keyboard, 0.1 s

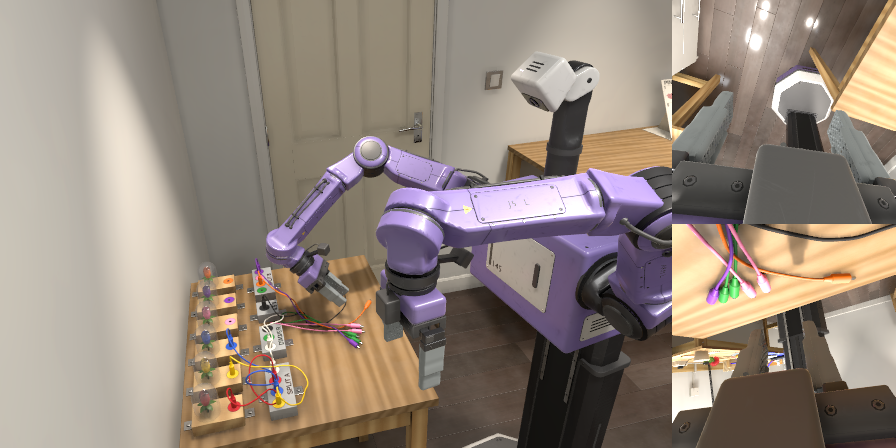R -30 791 1075, 70 70 -11, 16 0 99, 36. L 78 500 534, 0 100 0, -36 0 93, 94. Base. Camera 882, -3 47 88, 100 6 0

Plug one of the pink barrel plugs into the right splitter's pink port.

R> d2 f11 s3 l2
